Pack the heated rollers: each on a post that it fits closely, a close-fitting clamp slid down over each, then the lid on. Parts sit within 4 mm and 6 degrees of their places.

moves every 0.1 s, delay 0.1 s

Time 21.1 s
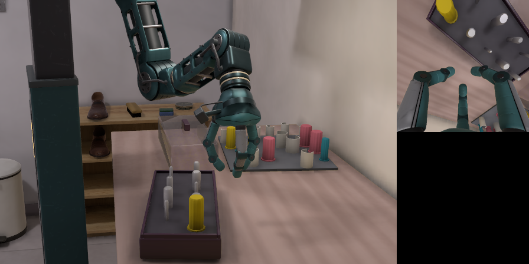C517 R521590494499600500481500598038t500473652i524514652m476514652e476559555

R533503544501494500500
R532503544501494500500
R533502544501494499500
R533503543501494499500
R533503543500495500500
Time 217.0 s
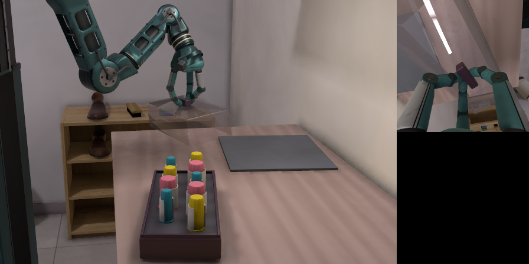C517 R492582607501600501417500556011t500492646i520512652m492504647e435561582

R500477488500487500500i466480476m520489484
R500480477500487500500t500511493
R500483467500488501500
R500488460500491501500m519489484
R500492456500495500500i466481477
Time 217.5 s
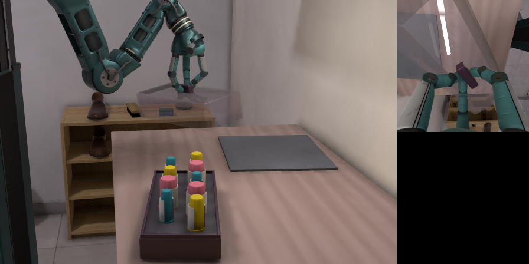C517 R492571596500600501406500535011t500491646i520512652m492504647e436561577

R499495455499499500500
R499497455499503501500
R500498455499507501500m519489485
R500498454499510500500
R500498456499512500500i467481477
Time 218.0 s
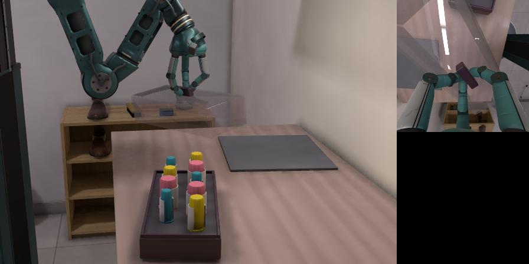C517 R492569571499600500408499539011t500491646i520512652m492504647e435562568

R500498458499513501500
R500498458499514501500
R500498459499514500500
R500498462499514500500
R500498464499514500500
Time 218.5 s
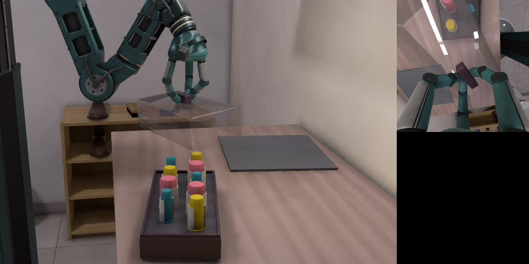C517 R493569548498600500420499561011t500491646i520512652m492504647e438562562

R500498465500514500500
R500498466500514501500
R500498464499513501500
R500498459499513500500
R500498456499511500500
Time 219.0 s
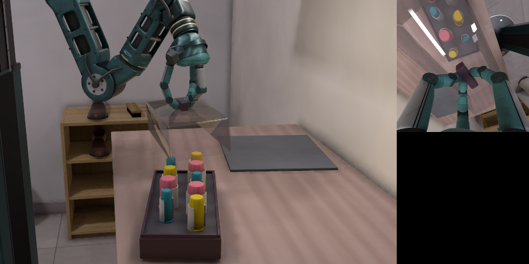C517 R493568529497600500439498579011t500491646i520512652m492504647e442559554

R500497455499508501500
R500497455500505501500
R500498456500503500500
R499499460499502500500
R499500465
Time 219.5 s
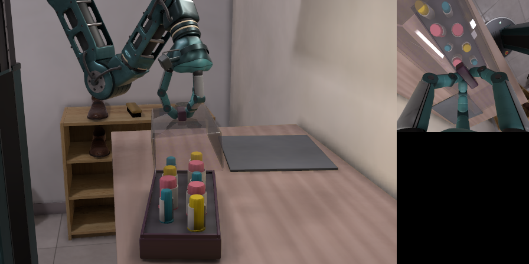C517 R493568504497600501448497586011t500491646i520512652m492504647e446555542

R500503476499501500500
R500506486
R500504495
hold
hold
